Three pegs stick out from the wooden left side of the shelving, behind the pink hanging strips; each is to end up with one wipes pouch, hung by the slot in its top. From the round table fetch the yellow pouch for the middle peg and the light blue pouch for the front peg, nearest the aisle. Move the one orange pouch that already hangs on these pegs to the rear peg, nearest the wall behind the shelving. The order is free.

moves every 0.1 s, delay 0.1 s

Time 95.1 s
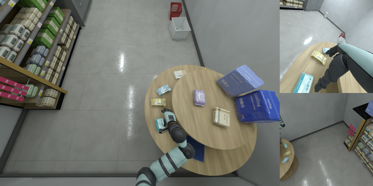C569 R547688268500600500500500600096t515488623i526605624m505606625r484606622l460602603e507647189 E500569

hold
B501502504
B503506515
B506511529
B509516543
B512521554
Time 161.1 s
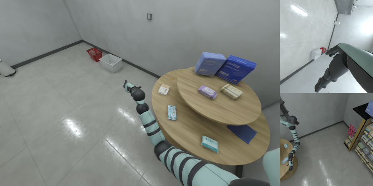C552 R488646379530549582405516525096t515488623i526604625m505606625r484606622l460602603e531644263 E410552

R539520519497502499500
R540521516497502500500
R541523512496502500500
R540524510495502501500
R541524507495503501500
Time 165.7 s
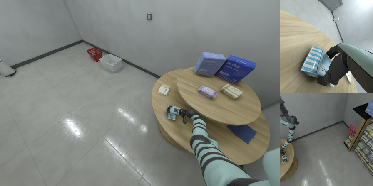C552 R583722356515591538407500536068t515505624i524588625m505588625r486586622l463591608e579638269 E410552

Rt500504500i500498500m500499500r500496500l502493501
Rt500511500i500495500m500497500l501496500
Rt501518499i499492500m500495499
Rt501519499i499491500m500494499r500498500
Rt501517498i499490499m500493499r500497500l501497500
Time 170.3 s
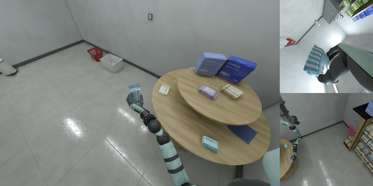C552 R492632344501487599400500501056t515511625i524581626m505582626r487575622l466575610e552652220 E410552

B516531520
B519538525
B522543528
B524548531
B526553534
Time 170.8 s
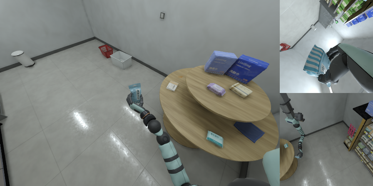C552 R492632344501487599400500501056t515511625i524581626m505582626r487575622l466575610e554652222 E410552

B528557537
B529559539
B529560539
B529561539
B529561539
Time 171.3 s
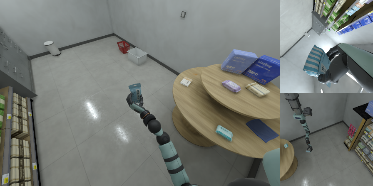C552 R492632344501487599400500501056t515511625i524581626m505582626r487575622l466575610e554652223 E410552

B529559538
B527556536
B525552534
R501500500 B524548531
B521542528
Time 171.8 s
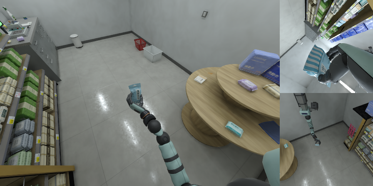C552 R492632344501487599400500501056t515511625i524581626m505582626r487575622l466575610e554652222 E410552

B518536524
B515530519
B512523515
B508515510
B504507505
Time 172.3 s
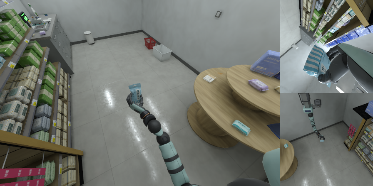C552 R492632344501487599400500501056t515511625i524581626m505582626r487575622l466575610e552652220 E410552

B503503502
B507505505
B514510510
B521516515
B528521519
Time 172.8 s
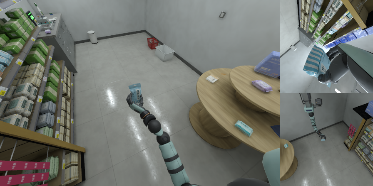C552 R492632344501487599400500501056t515511625i524581626m505582626r487575622l466575610e553652221 E410552

B534525523
B539529527
B543533530
B547536533
B550539535
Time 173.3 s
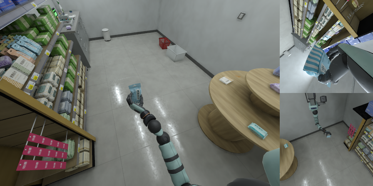C552 R492632344501487599400500501056t515511625i524581626m505582626r487575622l466575610e555652222 E410552

B552540537
B553541538
B553542538
B553541537
B552540536
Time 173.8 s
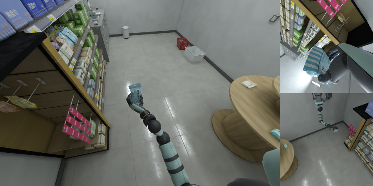C552 R492632344501487599400500501056t515511625i524581626m505582626r487575622l466575610e555652222 E410552

B549538535
B546535533
B542532530
B538529527
B533525523
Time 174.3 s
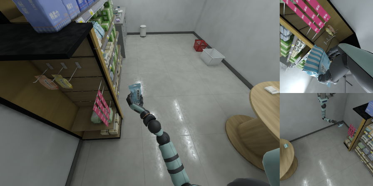C552 R492632344501487599400500501056t515511625i524581626m505582626r487575622l466575610e552652220 E410552

B527520519
B520515514
B513510509
B507505505
B504501501
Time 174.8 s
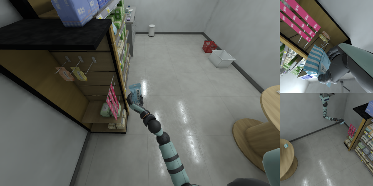C552 R492632344501487599400500501056t515511625i524581626m505582626r487575622l466575610e552652220 E410552

B509499499
B519499499
B530500500
B539501500
B547501500
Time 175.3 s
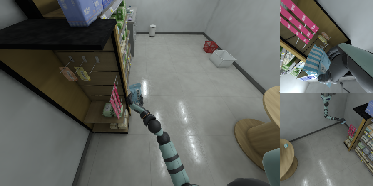C552 R492632344501487599400500501056t515511625i524581626m505582626r487575622l466575610e552652220 E410552

B553500499
B558500499
B563500499
B565500500
B566500500
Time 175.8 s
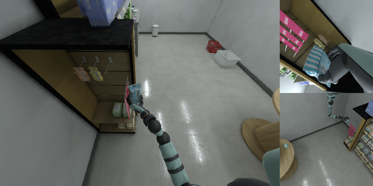C552 R492632344501487599400500501056t515511625i524581626m505582626r487575622l466575610e556652220 E410552

B565500499
B564500499
B561500499
B556500499
B550500499
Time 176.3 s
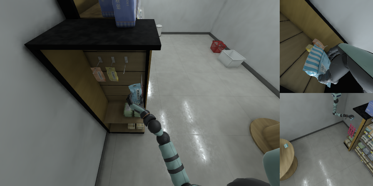C552 R492632344501487599400500501056t515511625i524581626m505582626r487575622l466575610e552652220 E410552

B543500500
B535500500
B526500500
B517500500
B508500500
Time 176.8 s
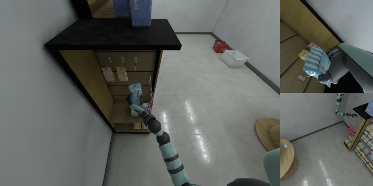C552 R492632344501487599400500501056t515511625i524581626m505582626r487575622l466575610e553652220 E410552

hold
hold
hold
hold
R497504512495503502500
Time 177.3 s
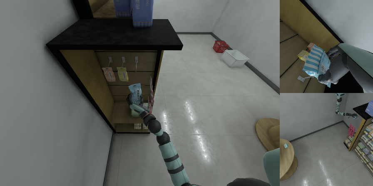C552 R492632344501487599400500501056t515511625i524581626m505582626r487575622l466575610e552652220 E410552

R495509525489506504500
R493509530488507505500
R494510529488507505500
R495509528489506504500
R496507528491505503500
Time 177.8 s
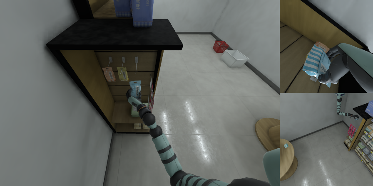C552 R490638358512507599401493513056t515511625i524581626m505582626r487575622l466575610e548653231 E410552

R497504525494503502500
R499501521
R501500512
hold
R500500500
